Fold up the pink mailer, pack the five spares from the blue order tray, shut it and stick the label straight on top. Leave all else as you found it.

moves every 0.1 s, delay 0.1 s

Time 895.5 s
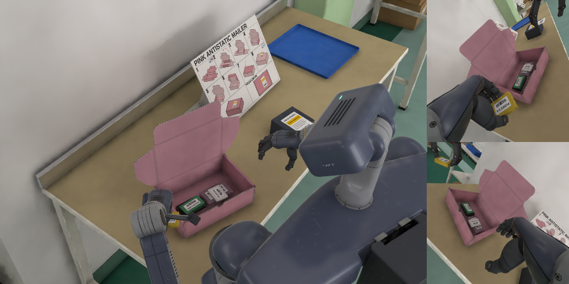C544 R546770508481598508410479537072t515503624i521591626m504590625r488590622l472591609e631772461 L467770455501598521497521402037t514488624i520436625m504436625r488437621l472440609e481776365

Lt502479497r500502499
hold
hold
hold
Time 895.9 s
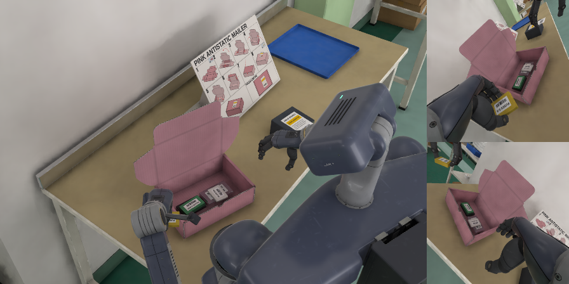C544 R546769507481598508409479537072t515503624i521591626m504590625r488590622l472591609e631772461 L466770455501598521497521402037t514488624i520436626m504436625r488437621l472440609e481776365

L510505524496489499500
L519511548493478498500
L524512559493474499500
L525512559493473499500
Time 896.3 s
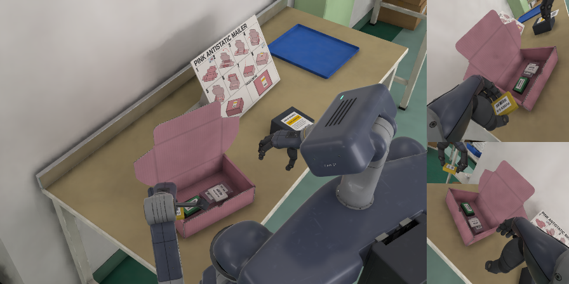C544 R546769507481598508410479537072t515503624i521591626m504590625r488590622l472591609e631772461 L472774472499599512523512403037t515488624i520436626m504436625r488437621l472440609e473772378

L524514557494473499500
L522518552495476499500
L515529534497484500500e507492534
L507539516499492500500e510504506
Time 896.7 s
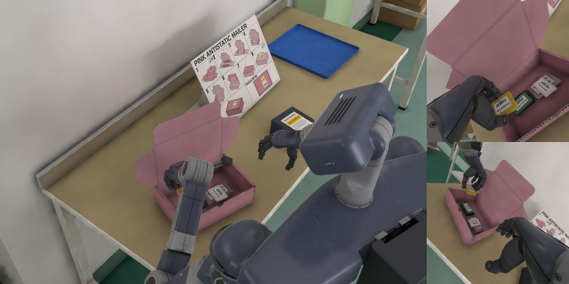C544 R546770508481598508410479537072t515503624i521591626m504590625r488590622l472591609e631772461 L480783493498600502553503415037t515488624i520436626m504436625r488437621l472440609e471766401

L502543504e512512491
L501540500501499500500e511513487
L500530499
L500518499
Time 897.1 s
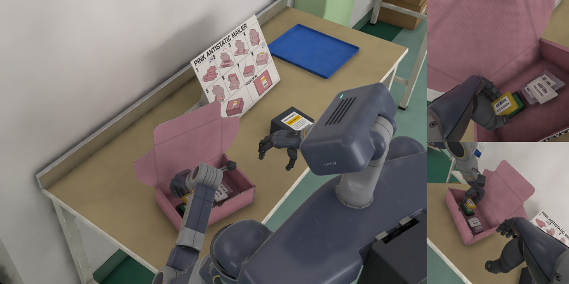C544 R546769507481598508410479537072t515503624i521591626m504590625r488590622l472591609e631772461 L481800494498600502555503417037t515488624i520436626m504436625r488437621l472440609e476771397

L500508499
hold
hold
Lt500479497m501506498r500501500
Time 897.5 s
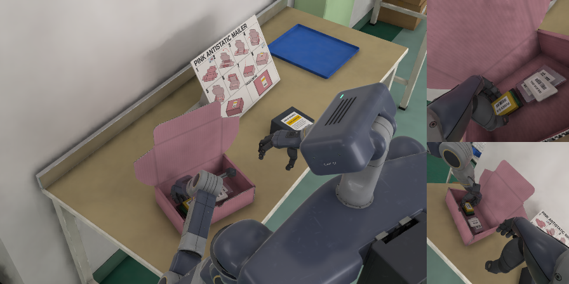C544 R546769508481598508410479537072t515503624i521591626m504590625r488590622l472591609e631772461 L481802494498600503555503417037t515488624i520436626m504436625r488437621l472440609e477772396

hold
hold
L499499500
hold
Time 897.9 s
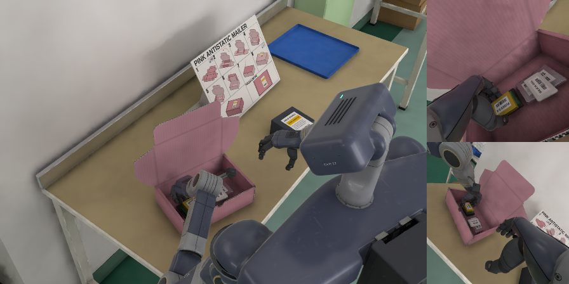C544 R546770508481598508410479537072t515503624i521591626m504590625r488590622l472591609e631772461 L480802494498600503555503417037t514488624i520436626m505436625r488436622l472440609e476771396

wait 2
Lt500489499i500506498m500503499
Lt501500500i500501500m500501500r500501500
Lt500501500i500498500m500498500r500498500l500498500
Lt500502500i500497500m500497500r500497500l500497500
Lt500503500i500496500m500496500r500495500l500495500
Lt500506500i500489500m500488500r500488500l500488500
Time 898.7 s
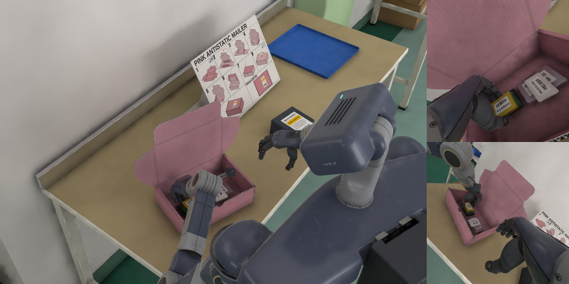C544 R546770508481598508410479537072t515503624i521591626m504590625r488590622l472591609e631772461 L480802494498600503555503417043t514491624i521433626m504433626r488433622l472437609e476771397

Lt500504500i500486500m500485500r500485500l500484501
Lt500499500l500486500
Lt501494500l501490499
Lt501494500m500499500l500494499
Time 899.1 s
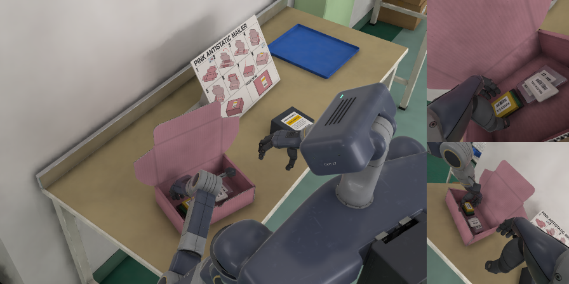C544 R546770508481598508410479537072t515503624i521591626m504590625r488590622l472591609e631772461 L480802494498600503555503417059t515492624i521419626m504419626r488419622l472420609e476771397

hold
Lt500498500
hold
Lt500499500
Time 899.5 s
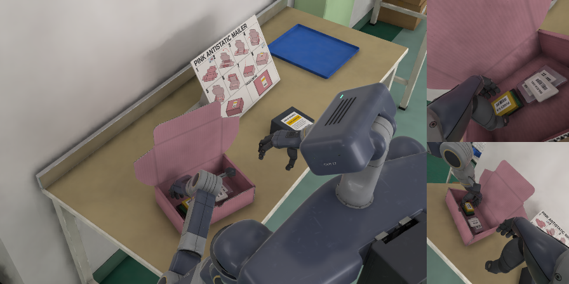C544 R546770508481598508410479537072t515503624i521591626m504590625r488590622l472591609e631772461 L480802494498600503555503417055t515488624i521419626m504419626r488419622l472416609e476771397

hold
Rt500508500i500493500m500492500r500492500l500491501 L500488499t500491500i500508500m500509500r500508500l500506500
Rt500512500i500490500m500488500r500489500l500488501 L500466499t500497500i500501500m500501500r500506500
Rt500512500i500490500m500488500r500489500l500489500 L501450500t500492499i500504499m500502499r500506500l500506500
Rt500511500i500489500m500488500r500488500l500492499 L502444502501500501500t500496500i500506500m500506500r500505500l500506500e485479524
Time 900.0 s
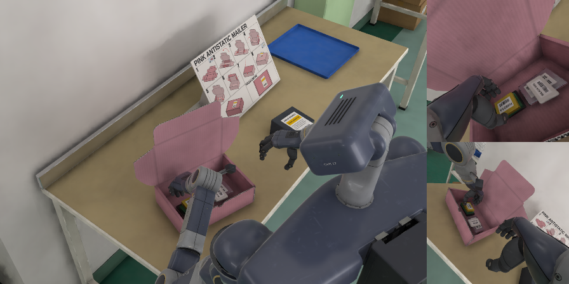C544 R546770508481598508410479537055t515512624i521583626m504581625r488582622l472580610e631772461 L480792494498600503555503417046t515483624i521422626m504422626r488424622l472422609e474768401

R498502502500496501500t500509500i500490500m500495500r500495500l500497500 L504442506503500502500i500505500m500505500e485475527
R493506507501489503500t500502500i500494500m500496500r500495500l500497500 L506438511505500503500t500497500i500505500m500505500e488472531
R490509511501484505500t500503500i500497500m500498500 L507436514506500504500t500499500i500502500m500501500e492469534
R489510513501482506500t500503499i500497499 L507436514506500504500t500492499i500505499m500503499e494467533
